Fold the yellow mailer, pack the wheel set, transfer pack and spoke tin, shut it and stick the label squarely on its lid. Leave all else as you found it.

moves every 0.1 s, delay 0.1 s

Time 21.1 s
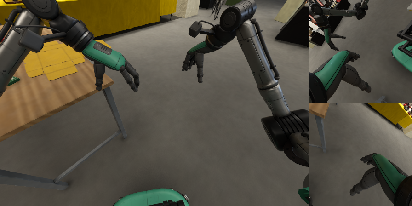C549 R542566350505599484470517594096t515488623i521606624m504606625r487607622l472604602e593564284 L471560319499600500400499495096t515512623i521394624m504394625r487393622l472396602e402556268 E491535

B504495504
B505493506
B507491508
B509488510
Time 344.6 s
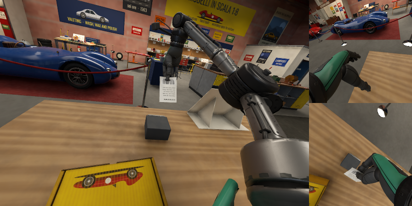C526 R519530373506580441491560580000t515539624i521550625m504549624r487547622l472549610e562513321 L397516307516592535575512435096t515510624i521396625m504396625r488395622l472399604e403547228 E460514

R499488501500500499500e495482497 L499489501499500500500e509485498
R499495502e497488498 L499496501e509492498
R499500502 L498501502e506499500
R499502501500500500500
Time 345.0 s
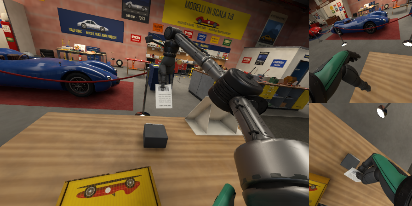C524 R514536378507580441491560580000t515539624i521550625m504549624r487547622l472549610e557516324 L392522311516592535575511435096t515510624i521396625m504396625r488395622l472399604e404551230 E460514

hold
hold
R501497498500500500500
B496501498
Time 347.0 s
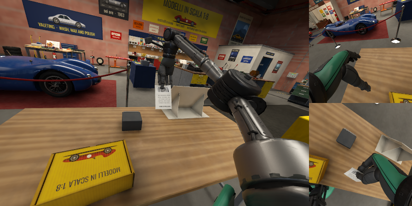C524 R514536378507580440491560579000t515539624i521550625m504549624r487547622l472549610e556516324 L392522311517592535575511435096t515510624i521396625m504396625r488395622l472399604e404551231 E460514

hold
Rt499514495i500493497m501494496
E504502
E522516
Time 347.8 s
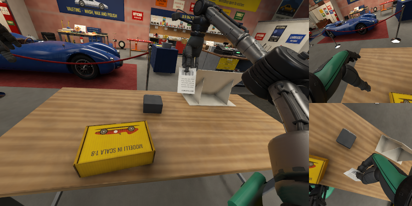C535 R548531372494580440509560579000t516539624i522550625m505549623r487547622l472549610e577511310 L414518334524592530559511420096t515510624i521396625m504396625r488395622l472399604e407547253 E473524

E562546
hold
hold
hold
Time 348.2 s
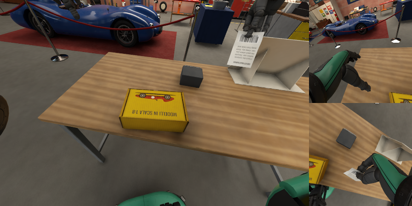C548 R584527357478580444529560574000t516539624i522550625m505549623r487547622l472549610e596507289 L445514355531592523536511407096t515510624i521396625m504396625r488395622l472399604e417542278 E488535

hold
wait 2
R481505492499498500500 L504507494500507502500t500496501i500504501m500503501r500501500l500502501
R462510485498496501500t500514495i499494498m499493496 L508515489499514504500t500491501i500510501m500509501r500507500l500506503
R455512482497495501500e508506495 L508518487499517505500t500487500i500514500m500513500r500512500l500510504
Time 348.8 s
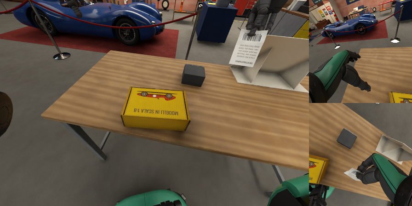C548 R581528355479580443528561574000t516539624i522550625m505549623r487547622l472549610e597508288 L446515354531593521532511406096t515509624i521397625m504397625r488396622l472400604e417543278 E489535

R455512482497495501500e504499496 L508517487499517505500t500489500i500511500m500511500r500512500l500510504
R455513482497495501500e501500499 L508518486499517505500i500499500m500505500l500503501
R455512482497495501500e498502502 L509518486499517505500t500495500i500503500m500503500r500507500l500503501
R455512482497496501500e495501505 L509518487499517506500t500498500i500502500r500502500e492509493
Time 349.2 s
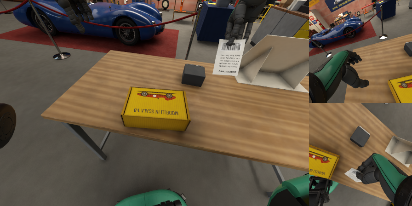C548 R562533348483577439522564574000t516539624i522550626m503548623r487547622l472549610e599509287 L449523348528595513506511401070t515495625i521410626m504410625r488409622l472410609e415550276 E489536

R455512483497496501500e493501506 L509518488499517505500t500498500i500503500m500504500r500503500e487505492
R455513483497495501500e489501509 L509517487499517505500t500498500m500501500
R455513482498495501500e489500508 L509518487499517505500t501491500i500504500m500502500
R456512482498495501500 L510517487499517505500t500501500i500499500m500501500e493506493
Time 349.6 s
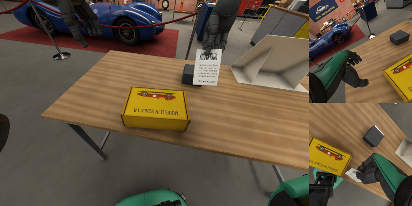C548 R540539339487574434515567572000t516539624i522550626m503548623r487547622l472549610e595509291 L454532342521598505477509403064t515491625i521412626m504413625r488413622l473414610e411555272 E489535

R456512483497495501500 L509517487499517505500t500495500i500503500m500504500e489502492
R455512483497496501500 L509518486499517505500t500504500i500501500m500501500e492503493
R455513482497496501500 L509519486498517505500
R456513482498495501500 L509517487499517505500
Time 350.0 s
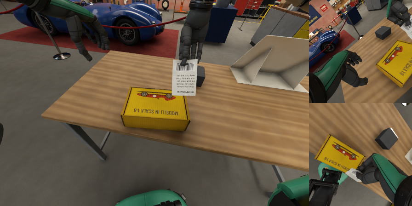C548 R521545331491571430510570570000t516539624i522550626m503548623r487547622l472549610e586509296 L458540336513599499452505412060t515489625i521415626m504415625r488414622l473414610e408557269 E489535

R457514483498495501500 L509517487499517505500l499498499e496504496
R463520487498496501500 L510518487499517505500e492500495
R471525491498497501500 L509518486499517505500l499497499e494501496
R485517495i499493497 L510518486499517505500
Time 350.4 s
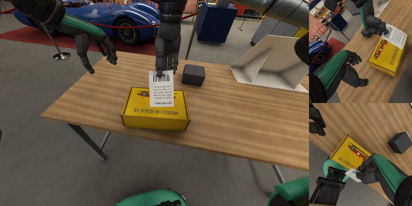C548 R504552325496569427504573569000t516539624i522550626m503548623r487547622l472549610e577512300 L461548330505600495431500428062t515492625i521415626m504415625r488414622l473415610e406558267 E489535

R496505499 L510518487499516505500
L510517486499516505500
L510518485499517505500e498501498
L509518486499517505500e495496497
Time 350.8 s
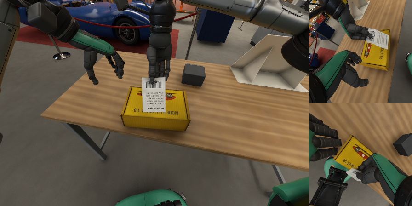C548 R501555324496568427503573568000t516539624i521550625m503548623r487547622l472549610e576512301 L465555325496600494417494444062t515492625i521415626m504415625r488414622l473414610e406560267 E489536

L509518487499517505500e498498499
L510517486499517505500e502502500
L510518486499517505500e500500500
L510518486499517505500e497496500
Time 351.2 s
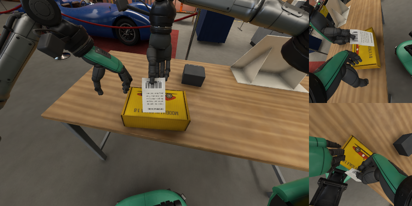C548 R501555324496568427503573568000t516539624i521550625m503548623r487547622l472549610e576512301 L469564318486599495406485471062t515492625i521415626m504415625r488414622l473414610e405559266 E489535

R500500499 L508517487499515505500e499498501
L505510492499509503500
L502502497
hold
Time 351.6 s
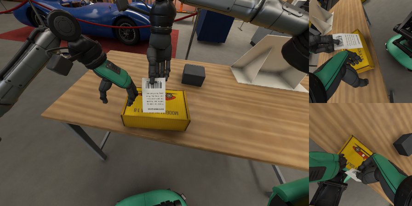C548 R501555324496568427503573568000t516539624i521550625m503548623r487547622l472549610e576512301 L472570314479598497403479488062t515492625i521415626m504415625r488414622l473414610e405559266 E489535

hold
R500508504 L507506500500501500500
R501516508500501500500 L513511501
R502519512t499514495 L510508501
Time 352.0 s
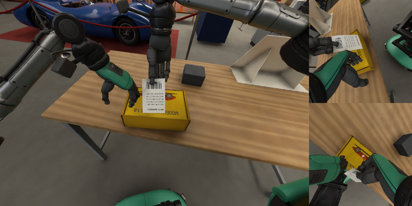C548 R501558325496568427504573568000t516539624i521550625m503548623r487547622l472549610e576513301 L474571314479598497403479489062t515492625i521415626m504415625r488414622l473414610e406559267 E489535

R502517514 L504502501
R500516514
R500516513
R501517513
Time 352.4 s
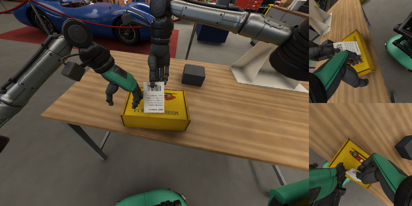C548 R502565331495568427504573568000t515539624i521550625m503548623r487547622l472549610e575517302 L475573314479598497403479489062t515492625i521415626m504415625r488414622l473414610e408560267 E489535

R501517513
R501518512e495505502
R501518510
R500511506
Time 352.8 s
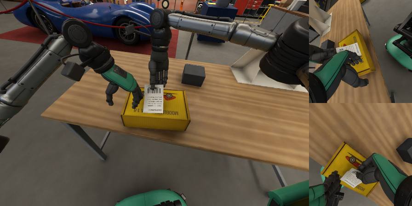C548 R502573336495568427504573568000t515539624i521550625m503548623r487547622l472549610e572520303 L475573314479598497403479489062t515492625i521415626m504415625r488414622l473414610e408560267 E489535

hold
hold
hold
hold
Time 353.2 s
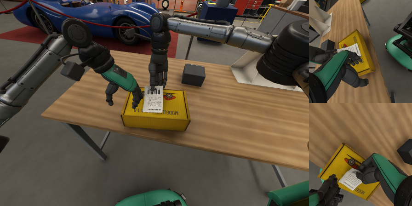C548 R502575337495568427504573568000t515539624i521550625m503548623r487547622l472549610e571521304 L475572314479598497403479489062t515492625i521415626m504415625r488414622l473414610e408560267 E489535

R501499500500502500500 L513501499
R501499500500504500500 L525503498
L531503497
R501500499 L529503498
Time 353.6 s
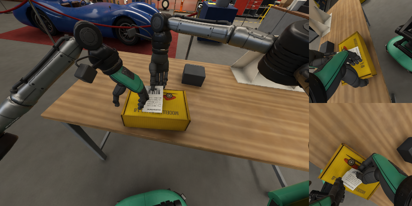C548 R502575337493568427506573568000t515539624i521550625m503548623r487547622l472549610e572521304 L482573314479598497403479489062t515492625i521415626m504415625r488414622l473414610e411560269 E489535

L522506498
L515510499
L509512499
L504512499
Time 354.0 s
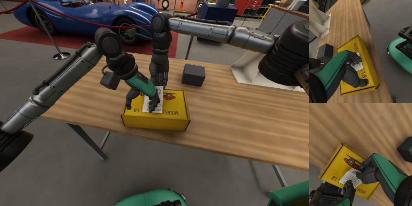C548 R502575337493568427506573568000t515539624i521550625m503548623r487547622l472549610e572521304 L491577313479598497403479489062t515492625i521415626m504415625r488414622l473414610e417562272 E489535

R500499500 L501508499
Li500498500
Lm500498501
R500500501 Li500497500m500497501
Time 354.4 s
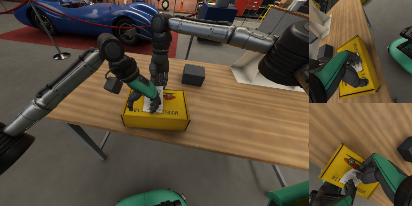C548 R502575337493568427506573568000t515539624i521550625m503549623r487547622l472549610e572521304 L492578313480598498403480489061t515492625i521417625m504416625r488414622l473414610e417563272 E489535

Li500496500
Lm500496501
Rt499507498i499496499m501497499 Li500495500
Rt501500500i500500501m500499500 Lm500496501
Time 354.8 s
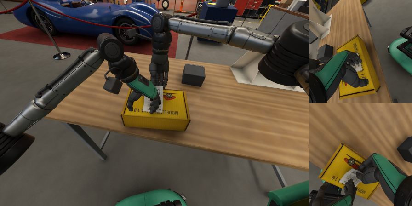C548 R502575337493568427506573568000t515539624i521550625m503549623r487547622l472549610e572521304 L492578313481598498403481489061t515492625i521417625m504416625r488414622l473414610e417563271 E489535

Rt500499500i500501500m500501500r500501500l500501500 Lm500496501
Rt500499500i501504501m500502500r500502500l500502500 Li501495500m500495501
Rt500499500i500503500r500503500l500503500 Li501494500
Rt500498500i501507501m499503500r500504500l500504500
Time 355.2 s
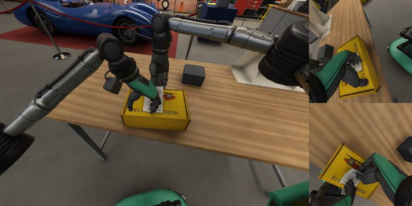C548 R502575337493568427506573568000t515537624i521551626m503550624r487549622l473551610e572521304 L492578313481598498403481489061t515492625i521416625m504416625r488414622l473414610e417563271 E489535

Rt500492500i500514500m499511500r500511500l500510500 Lm500495501
Rt500489500i501522498m500516501r500515500l500514500 Li501494500l500498499
Rt500492500i500522496m501512501 Li501493500
Rt500497500i500509499m502509501r500508500l500508500 Lm500494501l499497499
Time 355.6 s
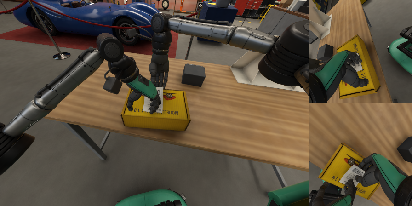C548 R502575337493568427506573568026t515527624i522570624m503566625r487564622l473565610e572521304 L492578313481598498403481489062t515492625i521416625m504414625r488414622l473415610e417563271 E489535

Ri499498501r500504500l500505500
Rm501503500 Li500493500m500496501
Ri500496501m501500500
Rm500498500 Li500492500
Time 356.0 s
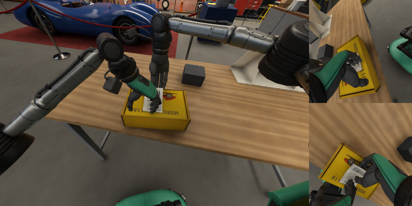C548 R502575337493568427506573568028t515527624i521569625m504570625r487568622l473569610e572521304 L492578313481598498403481489063t515492625i521416625m504413625r488414622l473414610e417563271 E489535

Ri500499500m500497500
Lm500497501
Li501492499
hold
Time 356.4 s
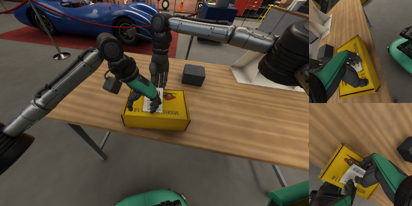C548 R502575337493568427506573568026t515527624i521567625m504567625r487568622l473570610e572521304 L492578313481598498403481489063t515492625i521415626m504413625r488414622l473414610e417563271 E489535

Lm500498501
hold
hold
R501500505 Li500495500
R501500509
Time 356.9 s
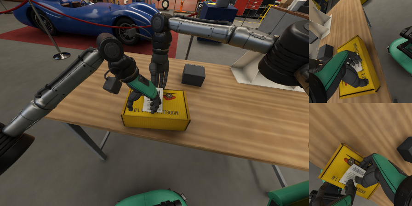C548 R502575338493568427506573568026t515527624i521567625m504567625r487568622l473570610e572521304 L492578313481598498403481489064t515492625i521413625m504414625r488414622l473414610e417563271 E489535

R501500510 Li500496500
R503498511 Lm500498502
R513489516
R524478520 L500503501
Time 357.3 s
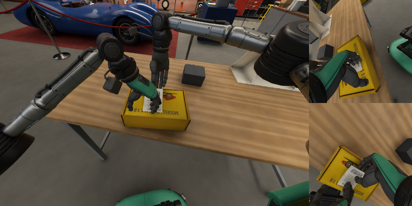C548 R504574342493568427506573568026t515527624i521567625m504567625r487568622l473570610e570521304 L492578313481598498402481489064t515492625i521412625m504414626r488414622l473414610e417563271 E489535

R533471519 L502496509i499498501
R537468517e510486495 L504488518
R539467516e509486495 L505490525i500503500m500500499
R536469513e506487496 L503498526i500504500
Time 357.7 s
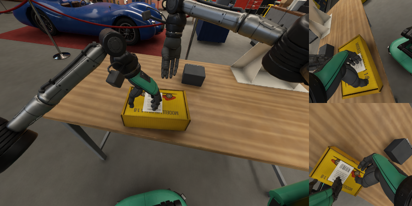C548 R516563349492568427506573568026t515527624i521567625m504567625r487568622l473570610e573517303 L493576317480598497403480489066t515492625i521410626m504412627r488414622l473414610e419560274 E489535

R522481508 L501508518m500502499
R507493503 L500511510501500500500i500502500m500501499
R500500500 L500501509
L501489513l500498499e504484507
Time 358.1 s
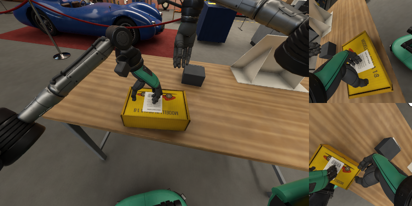C548 R526555353492568427506573568026t515527624i521567625m504567625r487568622l473570610e574514302 L493578325479598497403479489063t515492625i521414626m504414626r488414622l473414610e423559276 E489535

L502491519e504479509
L501500522l499497499e507485507
L500509515
L500512507
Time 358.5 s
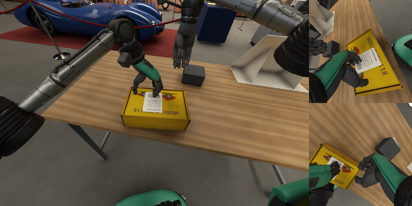C548 R526555353493568427506573568026t515527624i521567625m504567625r487568622l473570610e574514302 L494576333479598497403479489063t515492625i521414626m504414625r488414622l473415610e426552279 E489535

L500509502
hold
hold
hold
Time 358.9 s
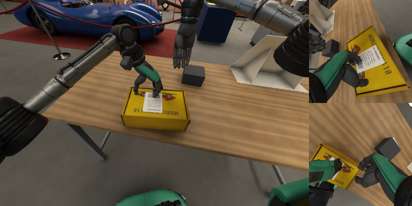C548 R526555353493568427506573568026t515527624i521567625m504567625r487568622l473570610e574514302 L494579335480598498403480489062t515492625i521415626m504414625r488414622l473414610e426553279 E489535

R510493500t500494500i500506500m500506500r500506500l500506500 L490483498t500506500i500492500m500494500r500494500l500493498
R519485499t500488500i500511500m500511500r500512500l500512500 L479466495t500512500i500484499m500488500r500488500l499488495
R523481498t500484500i500515500m500515500r501513500l500516499 L466464492t500512499i500487499m500489500r500489500
R522483497t500483500i500516500m500517500r500515500l500513499 L456473489t500507500i500495500l499492497
